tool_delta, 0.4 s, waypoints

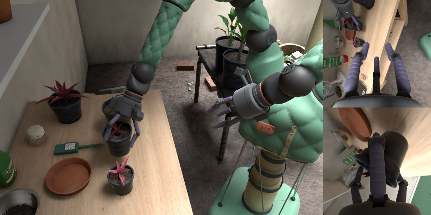R -161 632 634, -39 73 -56, 42 68 60, 95. L 155 507 606, -63 70 32, 63 24 74, 45. Camera 741, -1 61 79, 100 1 0

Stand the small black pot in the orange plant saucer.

R563405590501499498485 L500500500500500500500
